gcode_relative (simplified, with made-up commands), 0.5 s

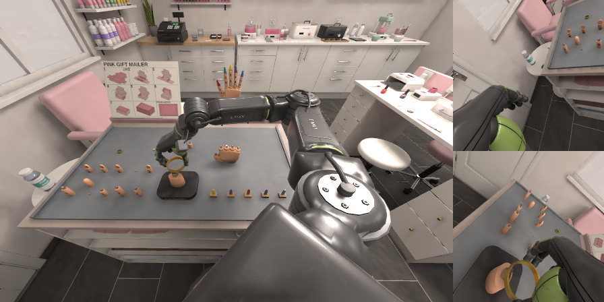R 456 -163 129, 0 -1 -100, 74 67 0, 58, tips 14 7 125, 24 80 125, 6 80 125, -10 42 56, -22 41 51. L 389 376 214, 0 0 -100, -100 0 0, 96, tips 15 12 123, 21 -106 124, 4 -106 125, -13 -107 122, -28 -104 102. Base. Head -44 46. Camera 80 -55 544, 50 -48 -72, -69 -72 0

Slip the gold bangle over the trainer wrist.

T1 G91 G1 X-12.3 Y17.4 Z-3.7 A0.1 B0.2 C3.2 S43.3
T2 G91 G1 X0.2 Y0.3 Z-0.2
